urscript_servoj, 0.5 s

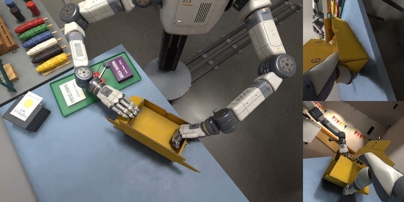R joints 7 70 -13 105 142 -38 -76, 520 -279 889, 39 56 -74, 42 60 68, 96, tips 15 -10 124, 21 104 125, 4 103 125, -13 104 122, -28 103 103. L joints 75 20 -84 72 99 -42 -87, 663 -47 821, 60 -20 -77, 40 91 7, 4, tips 13 -38 123, 21 -57 124, 4 -58 124, -13 -63 120, -27 -60 109. Torso joints 587. Base. Camera 735 -216 1537, -36 5 -93, 1 100 5
servoj([0.1278, 1.2167, -0.2345, 1.8297, 2.4787, -0.6582, -1.3267]) # right
rq_move(0) # right
set_thumb([0.015, -0.010, 0.124]) # right
set_index([0.021, 0.104, 0.125]) # right
set_middle([0.004, 0.103, 0.125]) # right
set_ring([-0.013, 0.104, 0.122]) # right
set_little([-0.028, 0.103, 0.103]) # right
servoj([1.3165, 0.3484, -1.4583, 1.2612, 1.7198, -0.7379, -1.5149]) # left
rq_move(244) # left
set_thumb([0.013, -0.038, 0.123]) # left
set_index([0.021, -0.057, 0.124]) # left
set_middle([0.004, -0.058, 0.124]) # left
set_ring([-0.013, -0.063, 0.120]) # left
set_little([-0.027, -0.060, 0.109]) # left
set_torso([0.587])
set_base([0.000, 0.000, 0.0000])

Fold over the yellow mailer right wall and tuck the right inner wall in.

servoj([0.2774, 1.1691, -0.3364, 1.8461, 2.3973, -0.6131, -1.2219]) # right
rq_move(8) # right
set_thumb([0.015, -0.007, 0.125]) # right
set_index([0.021, 0.099, 0.125]) # right
set_middle([0.004, 0.100, 0.125]) # right
set_ring([-0.013, 0.101, 0.122]) # right
set_little([-0.028, 0.100, 0.104]) # right
servoj([1.3075, 0.3425, -1.4611, 1.2510, 1.7177, -0.7323, -1.5235]) # left
rq_move(255) # left
set_thumb([0.018, -0.059, 0.114]) # left
set_index([0.020, -0.049, 0.121]) # left
set_middle([0.004, -0.051, 0.122]) # left
set_ring([-0.013, -0.064, 0.120]) # left
set_little([-0.028, -0.060, 0.109]) # left
set_base([0.000, 0.000, -0.0002])
